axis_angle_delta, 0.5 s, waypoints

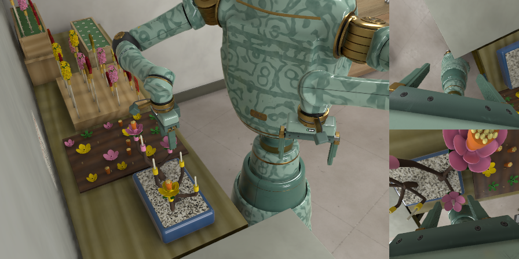R 376 -186 182, -1 1 -100, -44 -90 0, 61. L 294 222 261, 0 0 -100, 41 -91 0, 110. Base. Camera 1011 473 949, -59 -51 -63, -62 79 -6

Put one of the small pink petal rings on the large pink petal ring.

right position: 0.9 -3.5 10.3; rotation: -0.20 -0.52 0.83 4.1; gripper: 4.2
left position: 0.0 0.0 0.0
base: 0.0 0.0 0.0
